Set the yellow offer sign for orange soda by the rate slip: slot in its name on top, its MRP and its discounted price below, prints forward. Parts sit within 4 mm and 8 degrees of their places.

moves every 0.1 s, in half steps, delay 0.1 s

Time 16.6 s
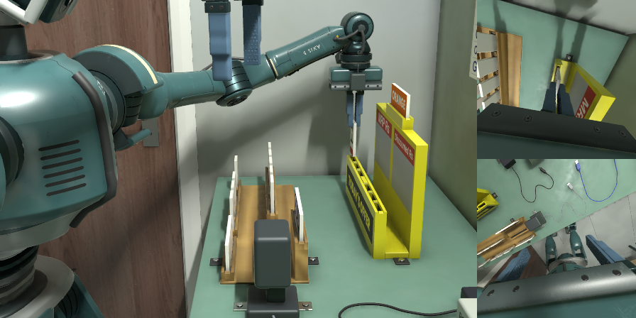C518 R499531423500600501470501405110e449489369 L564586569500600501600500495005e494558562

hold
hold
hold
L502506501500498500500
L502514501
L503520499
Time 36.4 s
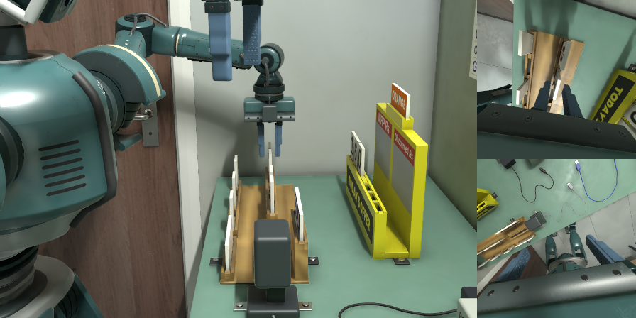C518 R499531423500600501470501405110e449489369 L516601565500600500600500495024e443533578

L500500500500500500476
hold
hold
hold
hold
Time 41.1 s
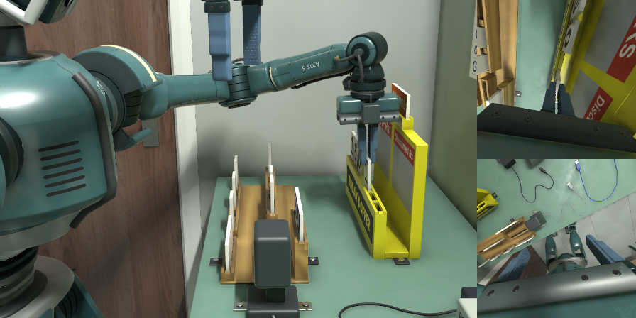C518 R499531423500600501470501405110e449489369 L561593521503600501600497495015e498559558

hold
L497488501
L491470501
L467464507
L434478518499500502500
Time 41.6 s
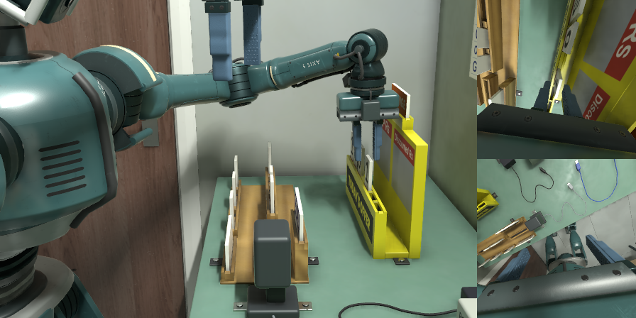C518 R499531423500600501470501405110e449489369 L560589521504600501600496495024e496558560

L407494525
L396502528
L393504529499500504500
L394504527
L399508526499500504500
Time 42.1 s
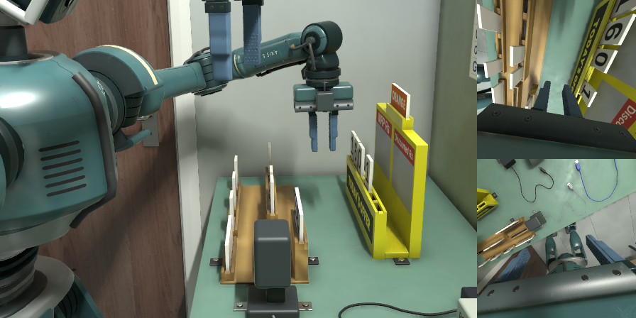C518 R499531423500600501470501405110e449489369 L535588529502600500600498496024e473551574

L404516524
L422528520e415468516
L448540515501500503500e442480508
L474548507e469490503
L490548503
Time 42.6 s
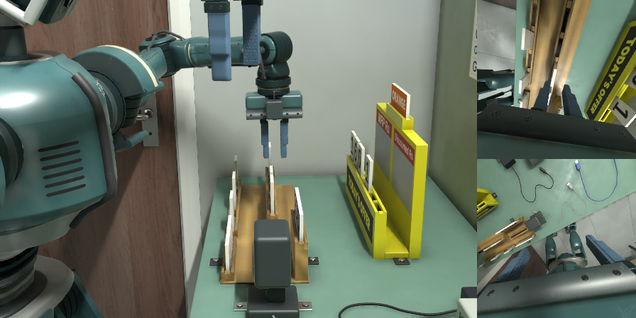C518 R499531423500600501470501405110e449489369 L515595534501600501600499496024e454543579

L497536501
L500518500
L502506501
hold
hold
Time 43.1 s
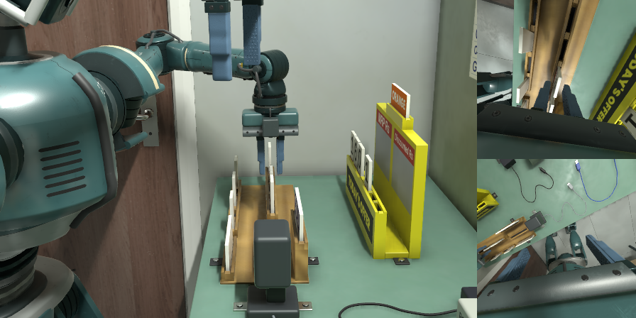C518 R499531423500600501470501405110e449489369 L514601534500600501600500495024e454543579

hold
hold
L500500500500500500476
hold
hold
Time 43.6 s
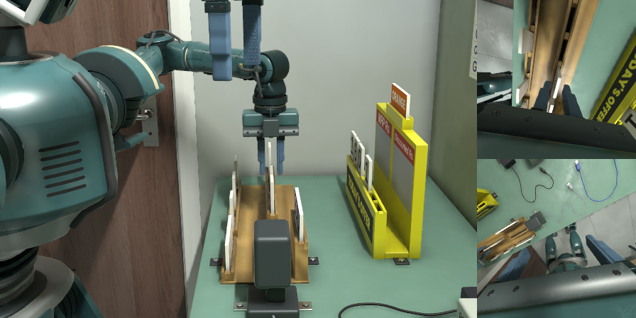C518 R499531423500600501470501405110e449489369 L514601534500600501600500495020e454543579

hold
hold
hold
hold
L500484500
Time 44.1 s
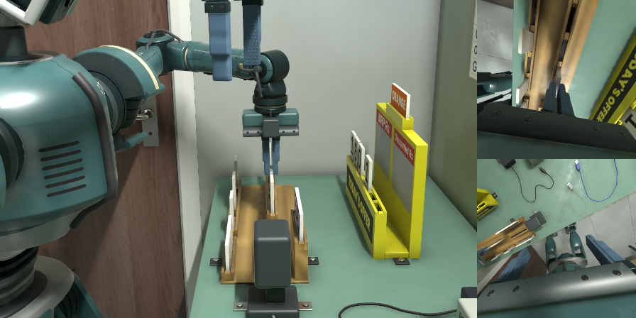C518 R499531423500600501470501405110e449489369 L514601534500600501600500495005e454543579

L498460499
L501434496
L507420494
L522424480
L541436464
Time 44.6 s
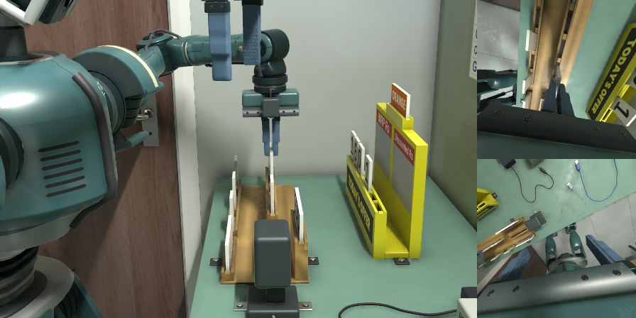C518 R499531423500600501470501405110e449489369 L515589534501600501600500496005e455544579

L562460448
L574486438
L581502432e615536449
L581506432500500500500e603524440
L582508439e585506444
